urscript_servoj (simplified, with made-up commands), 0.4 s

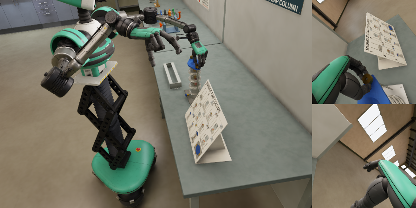R joints 75 70 -40 105 47 -75 29, 554 -405 1398, 47 -25 -85, 86 -8 50, 96, tips 15 -10 123, 24 103 125, 6 103 125, -10 40 66, -22 39 59. L joints 87 45 -94 78 100 -47 -20, 594 165 1079, 2 0 -100, -67 74 -1, 18, tips 16 -28 124, 23 -65 126, 6 -58 124, -10 -43 56, -22 -41 51. Torso joints 405. Base. Camera 765 -1127 1740, -28 76 -58, 96 27 -11
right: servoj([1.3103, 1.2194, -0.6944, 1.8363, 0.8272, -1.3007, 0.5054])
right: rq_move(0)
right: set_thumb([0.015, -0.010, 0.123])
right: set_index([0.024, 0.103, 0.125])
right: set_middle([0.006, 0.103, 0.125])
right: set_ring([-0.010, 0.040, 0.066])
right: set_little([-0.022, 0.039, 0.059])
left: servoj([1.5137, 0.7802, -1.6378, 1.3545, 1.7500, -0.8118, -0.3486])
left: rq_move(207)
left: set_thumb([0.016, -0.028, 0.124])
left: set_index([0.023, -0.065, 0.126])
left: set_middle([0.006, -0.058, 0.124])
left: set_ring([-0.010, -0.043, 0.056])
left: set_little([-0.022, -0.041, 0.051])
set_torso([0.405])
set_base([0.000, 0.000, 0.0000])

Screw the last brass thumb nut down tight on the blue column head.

right: servoj([1.3104, 1.2211, -0.6937, 1.8384, 0.8281, -1.3013, 0.5062])
right: set_thumb([0.015, -0.009, 0.124])
right: set_little([-0.021, 0.039, 0.059])
left: servoj([1.4824, 0.7497, -1.5869, 1.2779, 1.8451, -0.8884, -0.5516])
left: rq_move(248)
left: set_thumb([0.018, -0.054, 0.114])
left: set_index([0.021, -0.043, 0.118])
left: set_middle([0.005, -0.049, 0.120])
left: set_ring([-0.010, -0.042, 0.056])
left: set_little([-0.021, -0.041, 0.051])
set_base([0.000, 0.000, 0.0004])
